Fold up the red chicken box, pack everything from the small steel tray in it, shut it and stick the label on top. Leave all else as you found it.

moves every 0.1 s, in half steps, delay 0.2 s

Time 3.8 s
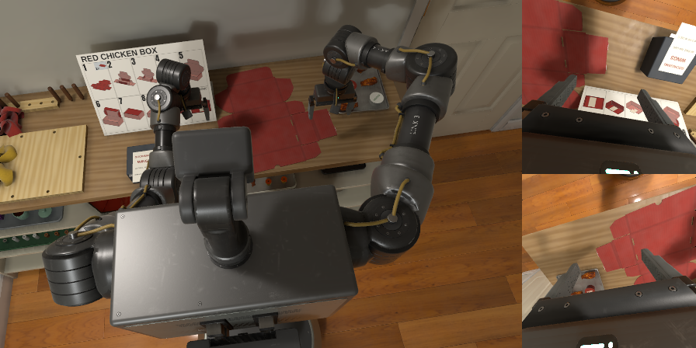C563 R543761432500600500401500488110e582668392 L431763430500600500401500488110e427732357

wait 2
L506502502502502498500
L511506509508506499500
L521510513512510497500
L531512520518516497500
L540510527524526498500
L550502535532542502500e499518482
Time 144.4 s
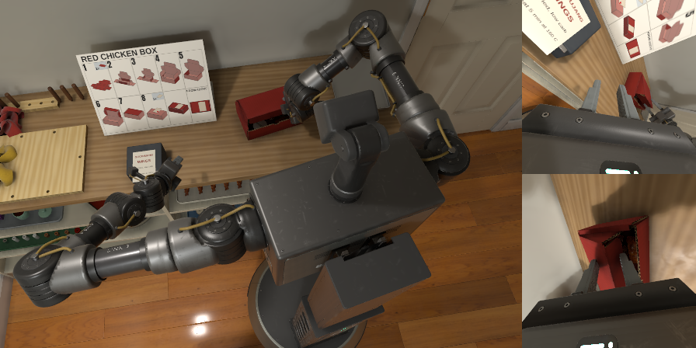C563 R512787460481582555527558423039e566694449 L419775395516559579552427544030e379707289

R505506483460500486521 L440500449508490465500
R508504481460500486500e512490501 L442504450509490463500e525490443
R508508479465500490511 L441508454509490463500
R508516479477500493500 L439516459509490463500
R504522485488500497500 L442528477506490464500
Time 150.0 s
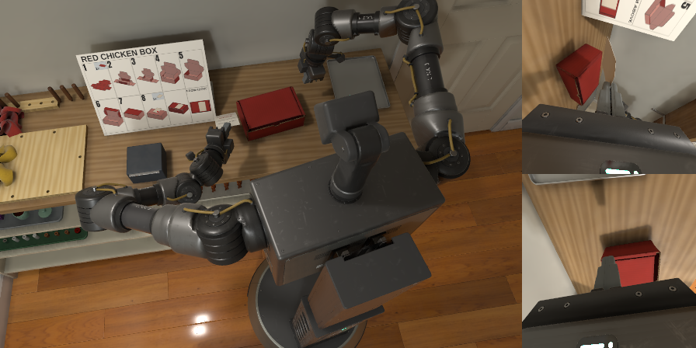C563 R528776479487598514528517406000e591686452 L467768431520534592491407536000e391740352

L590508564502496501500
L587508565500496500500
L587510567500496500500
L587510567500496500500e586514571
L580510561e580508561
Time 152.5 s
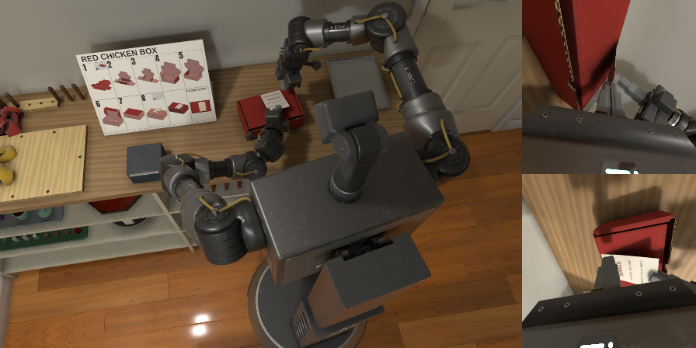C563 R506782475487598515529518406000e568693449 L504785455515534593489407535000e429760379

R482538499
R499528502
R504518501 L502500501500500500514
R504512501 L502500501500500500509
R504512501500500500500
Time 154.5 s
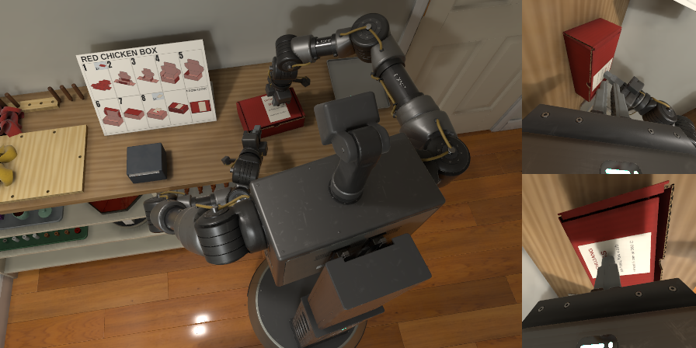C563 R501792466488599511530515406000e564698449 L481775428515534593489407536011e409767349

R505488491498500499500 L479492494e476478489
R510488474496500499500 Le498496499
R514496460
R512510466498500499500
R505518483
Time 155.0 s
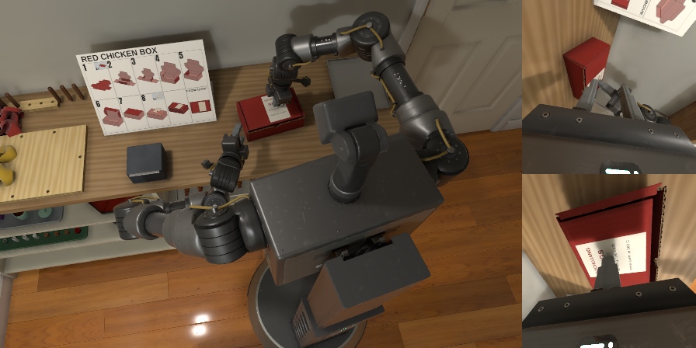C563 R502790462488599509530513405000e566697449 L472772425515534593489407536041e401760345

R501516496
R500506500
R501496498
R503486490
R507488475
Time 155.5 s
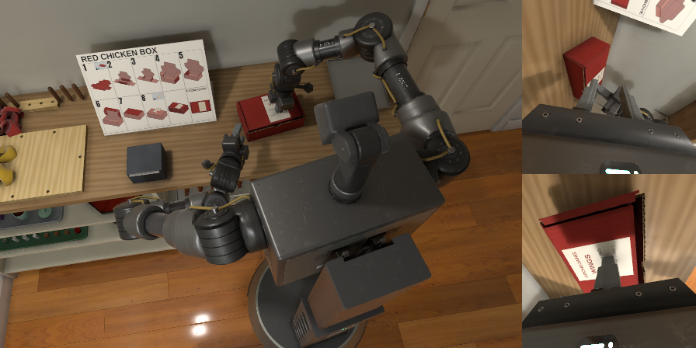C563 R503792459488599509530512405000e567698449 L472772424515534593489407535041e401760345

R513496464
R511512470
R506520485
R501516496
R500502500
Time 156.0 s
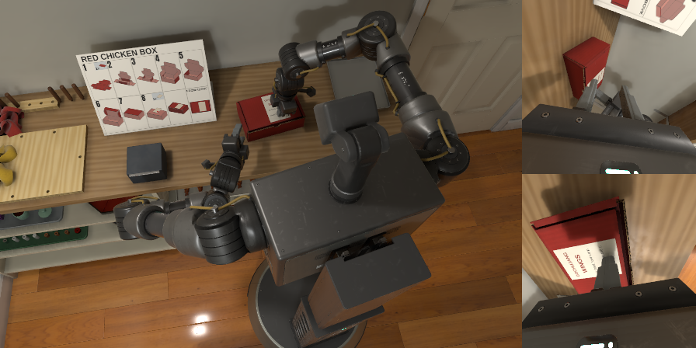C563 R505792453488599509530512405000e569698450 L472772424515534593489407535041e401760345

R500474500e501472498
R506440502 L500500500
R540428507
R578440512500500500540
R599450516
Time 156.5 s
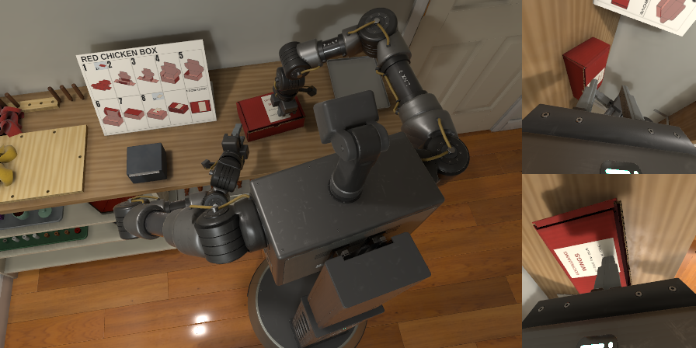C563 R506785453488599509530512405000e572690450 L472772425515534593489407536041e401760345

R603452520
R601452519e603462497
R591454516e596462491
R558470509
R522490502
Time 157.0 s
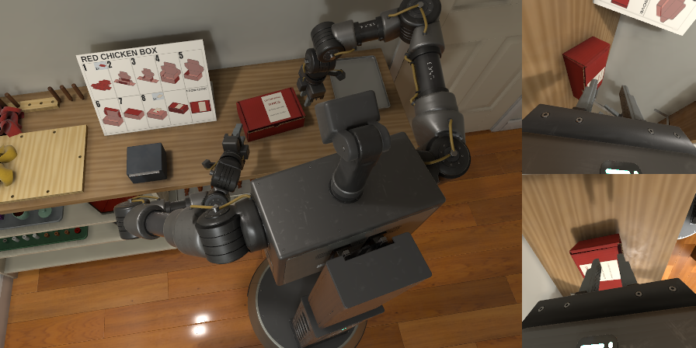C563 R531771457488599509530513405040e599681451 L472772425515534593489407536041e400760345

hold
hold
R499500502
hold
hold
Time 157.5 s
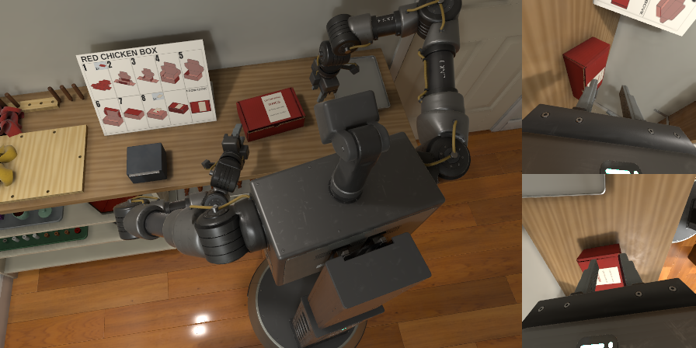C563 R536769458488599509530512405040e602680450 L472772425515534593489407536041e401760345

hold
hold
R498500499
hold
hold
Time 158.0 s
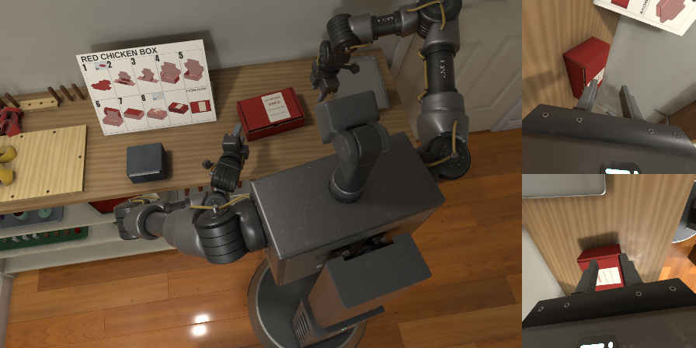C563 R536769458488599509530512405040e602680450 L472772424515534593489407536041e401760345

hold
hold
hold
hold
hold
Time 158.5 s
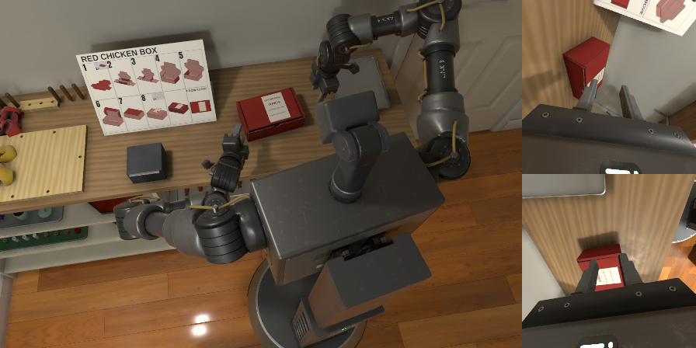C563 R536769458488599509530512405040e602680450 L472772424515534593489407536041e401760345

hold
hold
hold
hold
hold
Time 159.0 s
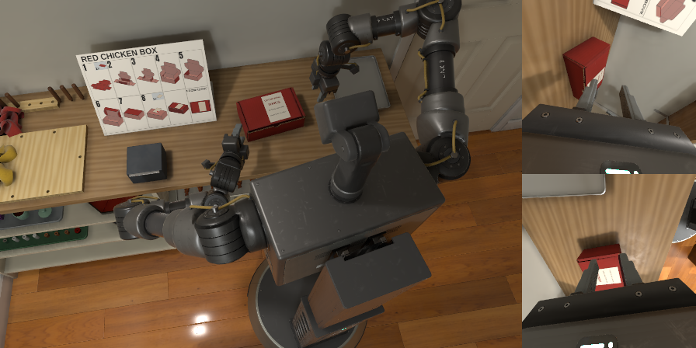C563 R536769458488599509530512405040e602680450 L472772424515534593489407536041e401760345

done
